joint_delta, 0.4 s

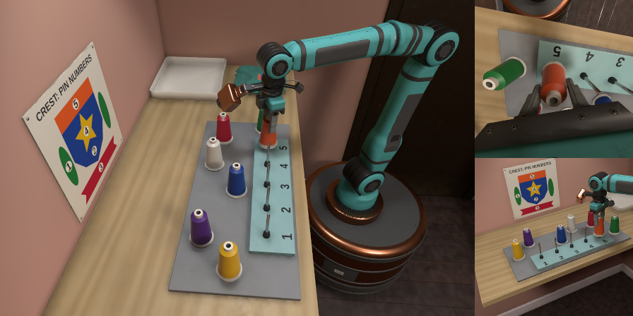R joints 1 -12 104 0 88 -1, 533 -3 128, 0 1 -100, 0 100 1, 48. Camera 900 783 787, -23 -69 -69, -95 31 0

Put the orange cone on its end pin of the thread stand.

R501500522500478499530
